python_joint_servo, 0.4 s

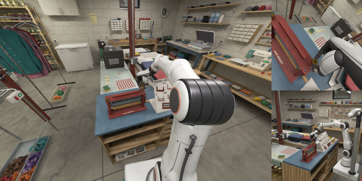R joints 12 9 95 16 62 -78, 650 -12 206, 0 -1 -100, 82 57 0, 11, tips 21 43 176, 22 88 178, 10 61 95, -14 58 84, -30 58 76. Torso joints 457. Base. Camera 27 142 676, 77 -13 -62, -16 -99 0
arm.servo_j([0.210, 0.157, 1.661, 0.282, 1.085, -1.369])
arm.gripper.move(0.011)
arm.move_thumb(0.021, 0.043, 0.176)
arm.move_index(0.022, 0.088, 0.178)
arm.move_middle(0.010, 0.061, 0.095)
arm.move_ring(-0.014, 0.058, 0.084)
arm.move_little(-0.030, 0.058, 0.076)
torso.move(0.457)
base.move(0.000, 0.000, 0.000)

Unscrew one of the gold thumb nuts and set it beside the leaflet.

arm.servo_j([0.240, 0.237, 1.552, 0.275, 1.298, -1.666])
arm.gripper.move(0.000)
arm.move_thumb(0.022, 0.056, 0.173)
arm.move_index(0.024, 0.075, 0.174)
arm.move_middle(0.009, 0.063, 0.090)
arm.move_ring(-0.015, 0.059, 0.081)
arm.move_little(-0.030, 0.059, 0.073)
